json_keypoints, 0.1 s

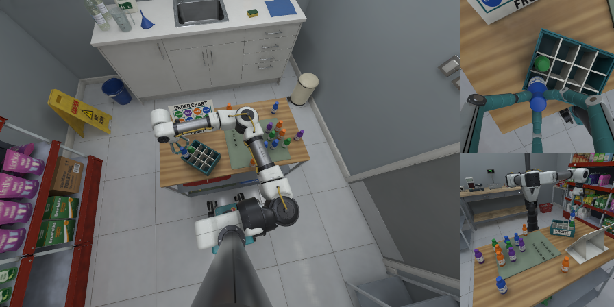R 494 181 998, -3 -1 -100, -84 -54 3, 20, tips 0 -15 198, 15 9 199, -15 8 199. Base. Camera 64 -16 1854, 36 -9 -93, -24 -97 0
{"arm": {"points": [498.4, 181.9, 1117.8, 511.4, 191.3, 997.2, 477.4, 169.7, 998.6], "thumb": [0.0, -15.0, 198.3], "index": [14.6, 8.8, 199.0], "middle": [-15.4, 8.5, 198.8]}, "base": [0.0, 0.0, 0.000]}

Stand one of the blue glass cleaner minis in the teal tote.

{"arm": {"points": [499.0, 180.9, 1064.9, 505.2, 186.6, 944.6, 483.8, 173.0, 945.5], "thumb": [0.0, -4.1, 195.0], "index": [-2.4, -1.2, 192.0], "middle": [1.6, 0.4, 192.8]}, "base": [0.0, -0.1, 0.000]}
